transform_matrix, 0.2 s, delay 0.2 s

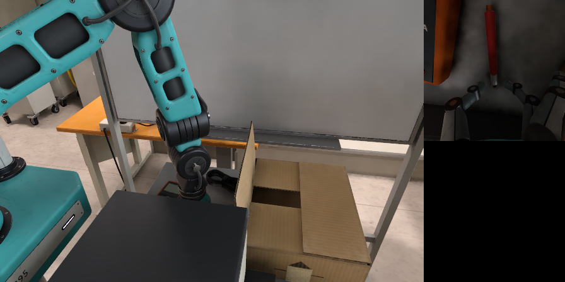R 349 243 719, 0 0 -100, 97 25 0, 29, tips 0 -23 121, 19 86 108, 0 21 123, -19 86 108. Camera 509 -192 1270, -21 82 -53, 97 23 -4
matrix: -0.252 0.968 0.005 0.349 0.968 0.252 0.000 0.243 -0.001 0.005 -1.000 0.719; gripper: 0.029; thumb: 0.000 -0.023 0.121; index: 0.019 0.086 0.108; middle: 0.000 0.021 0.123; ring: -0.019 0.086 0.108

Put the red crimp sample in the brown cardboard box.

matrix: -0.252 0.968 0.004 0.349 0.968 0.252 0.000 0.239 -0.001 0.004 -1.000 0.711; index: 0.019 0.087 0.108; ring: -0.019 0.087 0.108
